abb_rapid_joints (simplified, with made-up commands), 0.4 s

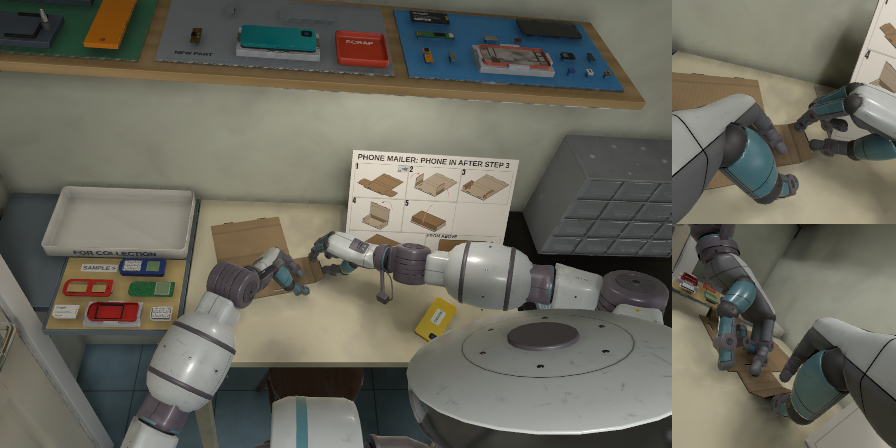R joints 91 34 -97 100 16 -12 56, 706 134 33, 26 44 -86, 43 74 51, 11, tips 21 35 153, 23 78 155, 9 54 93. L joints 28 36 -11 116 48 -62 56, 652 185 25, 4 -71 -70, -96 -23 17, 20, tips 21 -30 153, 23 -86 154, 9 -54 93. Torso joints 489. Base. Camera -101 236 1122, 65 -10 -75, -2 -99 11
T_ROB_R: MoveAbsJ [90.7,33.7,-97.3,100.0,16.0,-12.1,55.8], v10, fine, tool0;
T_ROB_R: g_MoveTo 11.1;
T_ROB_R: Set_thumb [21.4,34.9,153.3];
T_ROB_R: Set_index [23.3,78.5,155.0];
T_ROB_R: Set_middle [8.6,54.2,92.9];
T_ROB_L: MoveAbsJ [27.7,36.1,-10.9,115.7,48.3,-62.2,56.4], v10, fine, tool0;
T_ROB_L: g_MoveTo 19.8;
T_ROB_L: Set_thumb [21.4,-29.6,153.3];
T_ROB_L: Set_index [22.8,-85.6,154.3];
T_ROB_L: Set_middle [8.8,-54.0,92.5];
Set_torso [489.2];
Set_base [0.0,0.0,0.0];

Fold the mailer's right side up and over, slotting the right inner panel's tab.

T_ROB_R: MoveAbsJ [85.7,33.7,-91.7,100.2,12.3,-11.2,55.3], v60, fine, tool0;
T_ROB_R: g_MoveTo 7.4;
T_ROB_R: Set_thumb [20.9,38.6,153.4];
T_ROB_R: Set_index [23.1,78.2,155.0];
T_ROB_R: Set_middle [8.3,54.2,93.3];
T_ROB_L: MoveAbsJ [27.9,36.0,-11.4,115.2,48.5,-63.0,56.5], v20, fine, tool0;
T_ROB_L: g_MoveTo 20.5;
T_ROB_L: Set_thumb [21.5,-29.5,153.3];
T_ROB_L: Set_index [20.3,-87.1,154.5];
T_ROB_L: Set_middle [8.8,-54.2,92.2];
Set_base [-0.1,0.0,0.0];
